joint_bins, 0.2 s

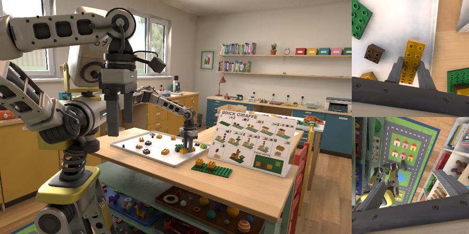R joints 18 134 4 107 139 -99 15, 279 -373 383, 0 0 -100, 0 -100 0, 110. L joints 102 68 -120 89 -85 71 60, 442 424 43, 0 0 -100, 66 -75 0, 31. Torso joints 452. Base. Camera 423 -883 514, -4 98 -21, 100 5 4

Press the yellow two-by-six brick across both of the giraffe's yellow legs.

128 128 128 128 128 128 128 255 136 119 136 131 132 142 114 48 128 128 128 128
